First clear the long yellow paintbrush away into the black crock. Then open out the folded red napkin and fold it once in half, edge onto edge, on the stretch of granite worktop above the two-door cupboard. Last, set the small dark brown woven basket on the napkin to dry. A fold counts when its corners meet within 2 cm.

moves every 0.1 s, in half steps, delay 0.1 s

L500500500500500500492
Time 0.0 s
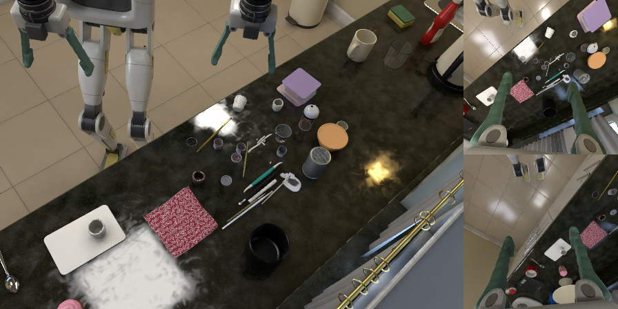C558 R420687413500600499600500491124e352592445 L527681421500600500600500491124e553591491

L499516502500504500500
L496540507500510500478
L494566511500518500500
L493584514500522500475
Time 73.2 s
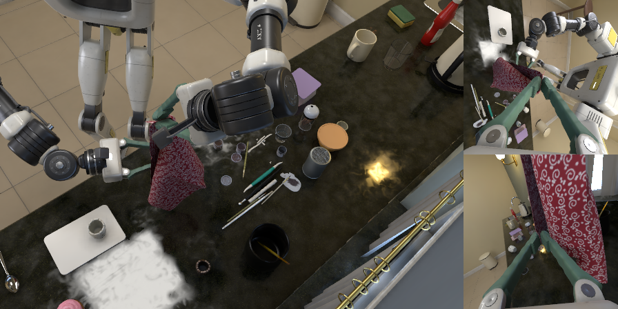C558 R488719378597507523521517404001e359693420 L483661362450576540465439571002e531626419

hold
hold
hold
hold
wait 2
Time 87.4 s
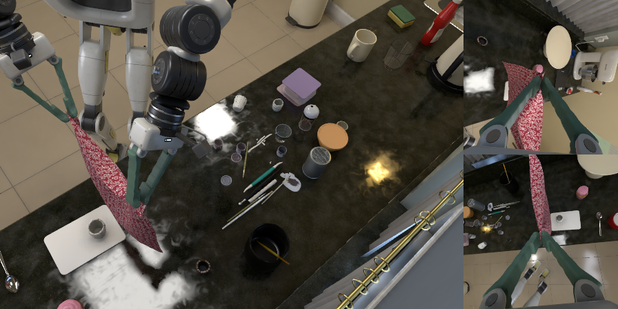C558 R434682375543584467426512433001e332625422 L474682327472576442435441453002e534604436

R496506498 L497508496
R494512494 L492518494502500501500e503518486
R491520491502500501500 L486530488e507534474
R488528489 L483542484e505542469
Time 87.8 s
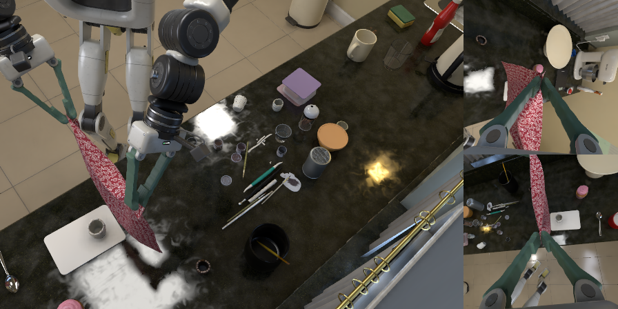C558 R434684374543584467427512433001e332626422 L472685326472577442435441453002e534605434

R488538489504500502500 L483554484501500503500e507550465
R490544493504498502500 L486562488504500502500e510558464
R504548502504498502500 L496562498507502499500e514560469
R518556514504500502500 L512564511511502497500e511546479
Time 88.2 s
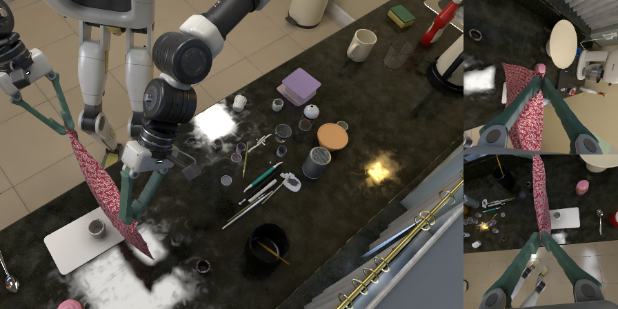C558 R431692372542585470427512433001e330630421 L469697324471578444435441452002e535616427

R532558526504500500500 L529560522514500496500e511526492
R540560535504500500500 L540558535519500494500e510514498
R544560541505498498500 L547558540521502491500e509510500
R548558541505498498500 L550558542521502491500
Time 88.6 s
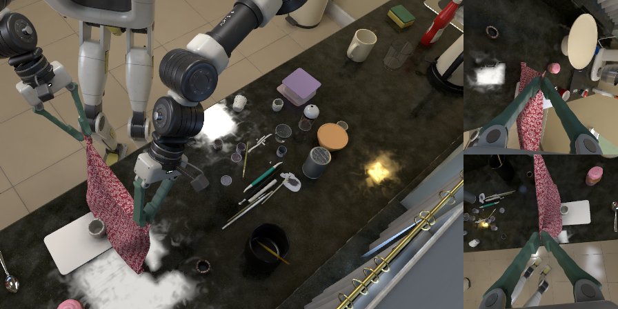C558 R438705378542587473427514433001e335637418 L476709329474585453433450446002e538623424

R552560543505498498500 L550560542521500491500
R554560544504498497500 L552560543521500491500
R553562546504500497500 L554562547520500488500
R553562546504500497500 L554562547520500488500
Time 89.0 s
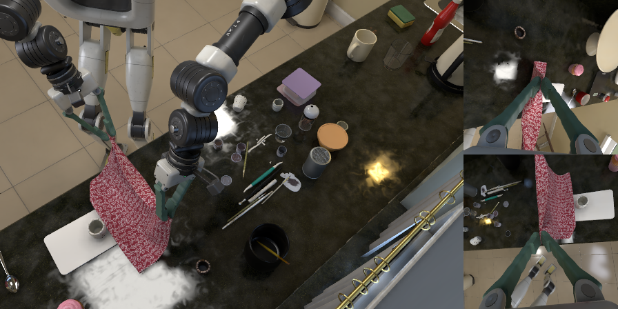C558 R450718388544587476428518433001e343644415 L487723338480592467429463440002e540625424

R553560546504498497500 L553560546517500489500
R553562546 L554562544516500491500
R552562543502500496500 L552562543516500491500
R552562543502500496500 L550560542515500490500
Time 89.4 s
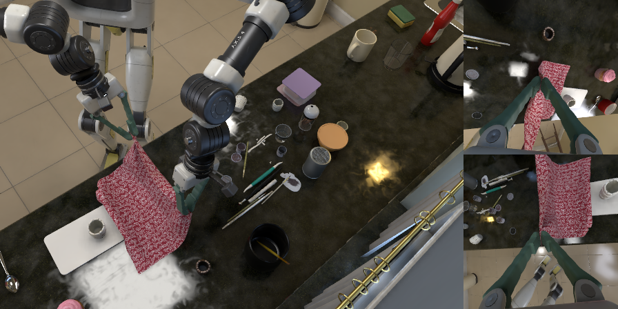C558 R461731397545587479429520433001e352653414 L498736348487597479427476436002e542628424

R550562542502498496500 L548560541513500489500
R548564541502498496500e540558505 L547558540512500490500e511526497
R547564540502500496500e536588510 L545560539514500491500
R547564540502500496500e535610516 L545560539513500493500
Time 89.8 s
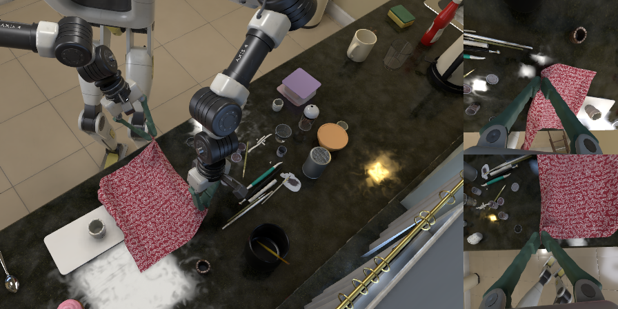C558 R472745406547586480430523433001e362664415 L509749357494599488425488434002e543632423

R544560537500500496500e532600521 L540554535511500492500
R539554534e529584522 L538550531509500491500
R532542528499500497500e525566522 L530538525508500493500
R525538525501500498500e519548519 L526534523507500495500
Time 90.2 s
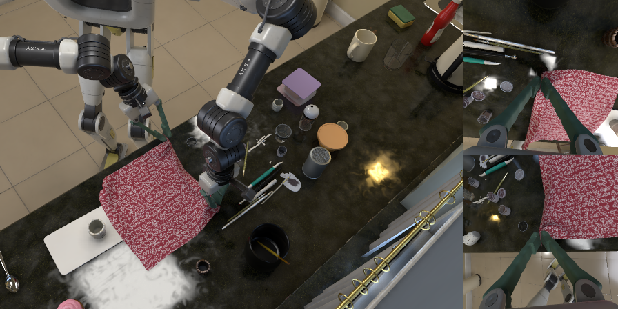C558 R481757414549585481431525433001e369685419 L517760365499600496425497434002e544638422

R519526515501500498500 L518522514
R512518511 L512518511502500496500
R506508506 L506508506501500498500
hold
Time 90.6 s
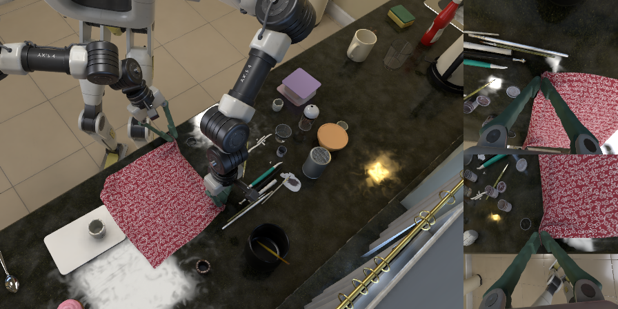C558 R484763417550585482431526433001e373692422 L521765368502600499425501434002e544640421

hold
hold
hold
hold
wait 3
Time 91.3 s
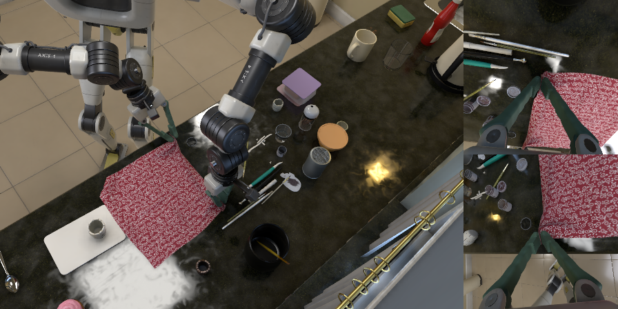C558 R484763418550585482431526433001e373692422 L521765368502600499425501434002e544640421

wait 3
L500500500500500500514
L502500501500500500530
L502498501
L500494500500500500518
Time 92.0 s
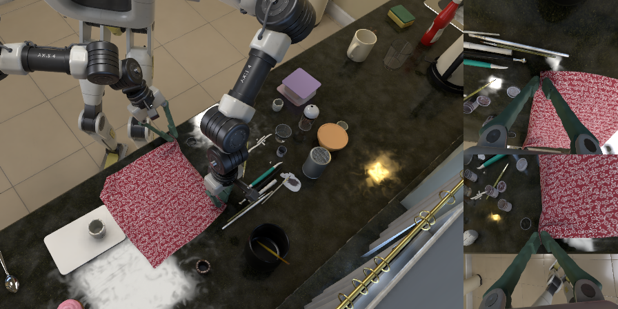C558 R484763418550585482431526433001e373692422 L521765368502600499425500434013e544640422

L498478499
L494462494500500500488
L481456481
L468462470500500500489
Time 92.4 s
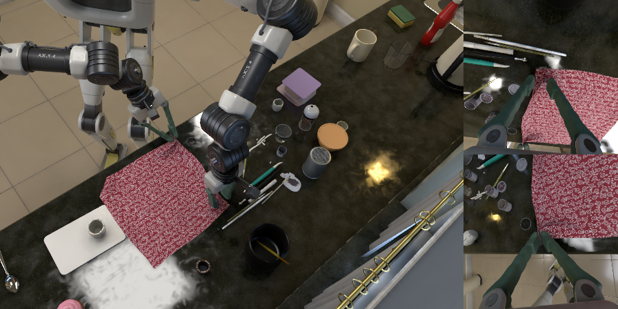C558 R484763417550585482431526433001e373692422 L521761367502600499425500434023e545638422

L466476466e474502482
L474490473e480516483
L487498486e489512490
L495498493e497506496
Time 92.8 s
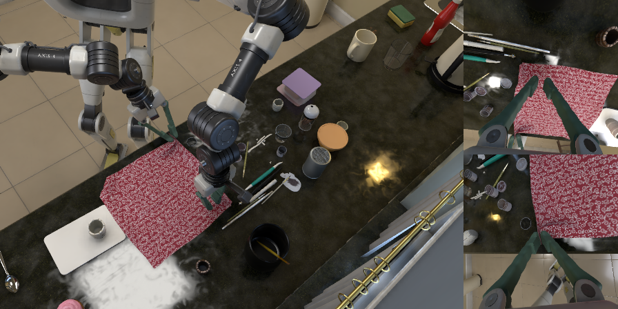C558 R484763418550585482431526433001e373692422 L514755361502600499425501434012e539637419

hold
hold
hold
hold
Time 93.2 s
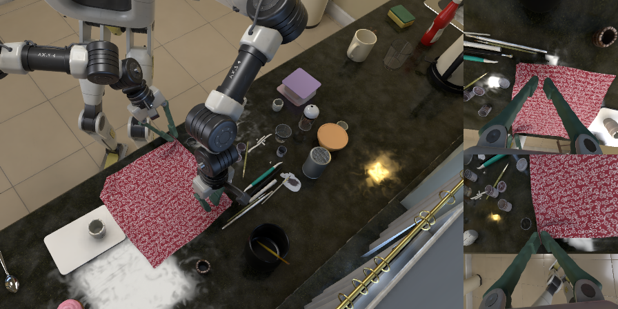C558 R484763418550585482431526433001e373692423 L514755360502600499425500434012e539638419

hold
hold
hold
hold
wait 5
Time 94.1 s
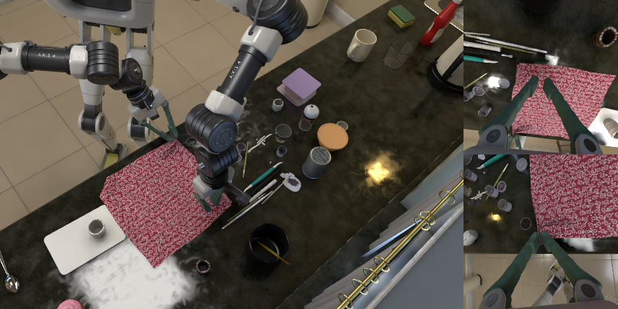C558 R484763418550585482431526433001e373692423 L514755360502600499425500434012e539638419

hold
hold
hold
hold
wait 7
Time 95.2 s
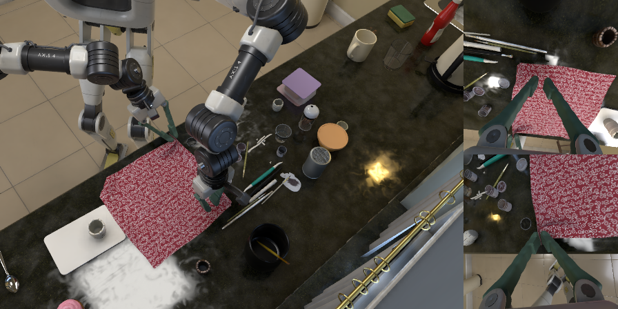C558 R484763418550585482431526433001e373692423 L514755360502600499425500434012e539638419

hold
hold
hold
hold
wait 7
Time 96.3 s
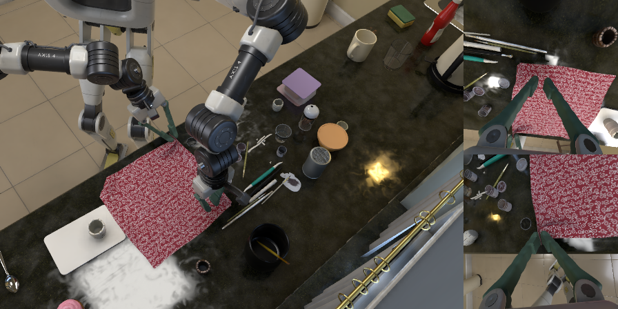C558 R484763417550585482431526433001e373692423 L514755360502600499425500434012e539638419

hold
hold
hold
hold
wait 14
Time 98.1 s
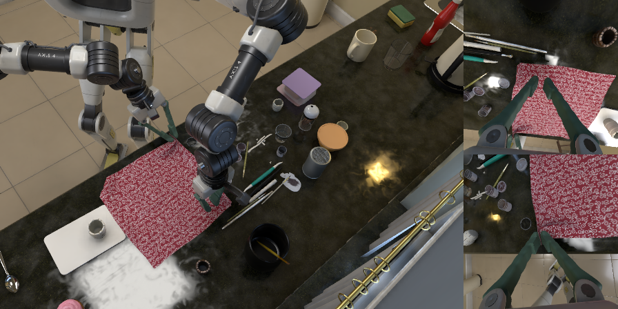C558 R484763418550585482431526433001e373692423 L514755360502600499425500434012e539638419

L520500513502500501508
L541500526502502501520
L556502534501502503500
L558506535501502503522
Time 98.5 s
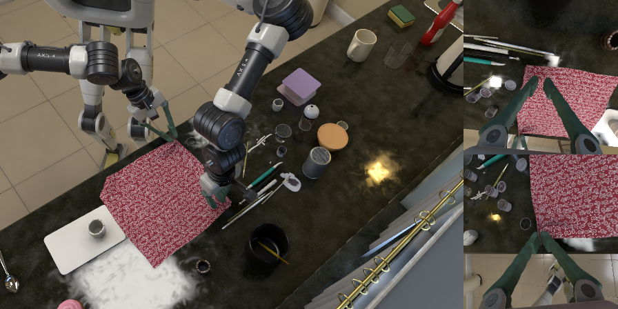C558 R484763417550585482431526433001e373692423 L519755364501600499424500435016e543638421

L542520527
L522534514
L508540506
L504534502501500498486
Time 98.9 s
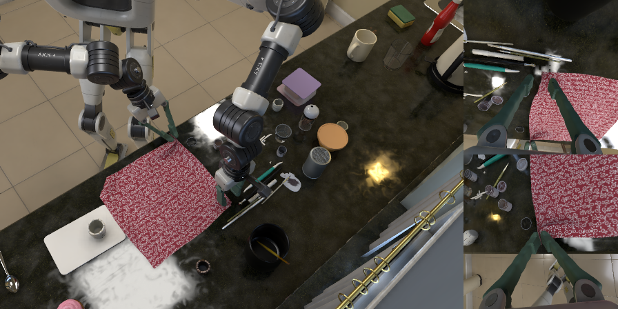C558 R484763418550585482431526433001e373692423 L527760369500600500424500435035e550639426

L502520501
L500508500500500500475
hold
L499502502500500500486
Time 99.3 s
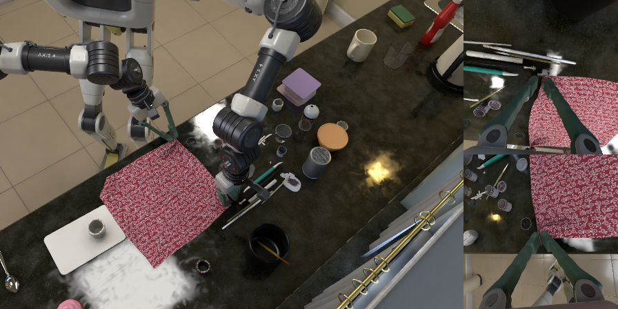C558 R484763418550585482431526433001e373692423 L527764369500600500424500435009e549642425

L500504500
hold
hold
hold
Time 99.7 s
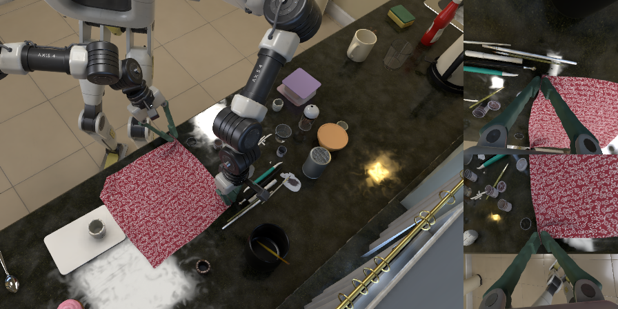C558 R484763418550585482431526433001e373692423 L527764369500600500424500435001e549642424

hold
hold
hold
hold
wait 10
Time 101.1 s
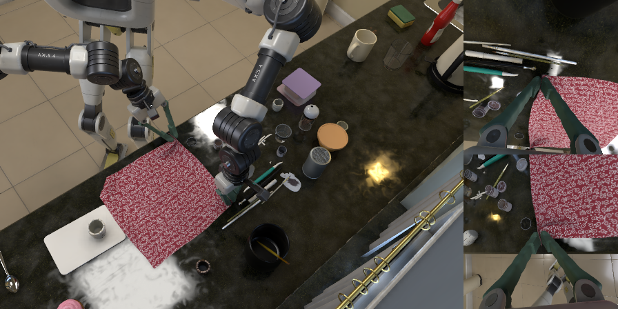C558 R484763418550585482431526433001e373692423 L527764369500600500424500435001e549642424

hold
hold
hold
hold
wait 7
